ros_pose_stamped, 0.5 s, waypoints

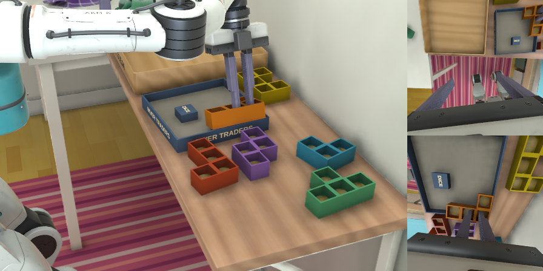R 562 -209 67, -2 -28 -96, 99 -14 2, 21. L 360 120 237, 0 0 -100, 0 -100 0, 128. Camera -28 -1079 637, 42 74 -53, 87 -49 -1
right_pose: {position: {x: 0.5616, y: -0.2087, z: 0.0667}, orientation: {x: 0.749, y: 0.648, z: -0.098, w: 0.099}}
right_gripper: {position: 0.0210}
left_pose: {position: {x: 0.3599, y: 0.1202, z: 0.2373}, orientation: {x: 1.000, y: 0.001, z: 0.000, w: 0.000}}
left_gripper: {position: 0.1280}

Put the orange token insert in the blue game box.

right_pose: {position: {x: 0.5615, y: -0.2099, z: 0.0620}, orientation: {x: 0.749, y: 0.648, z: -0.098, w: 0.098}}
right_gripper: {position: 0.0000}
left_pose: {position: {x: 0.3601, y: 0.1200, z: 0.2378}, orientation: {x: 1.000, y: 0.001, z: 0.000, w: 0.000}}
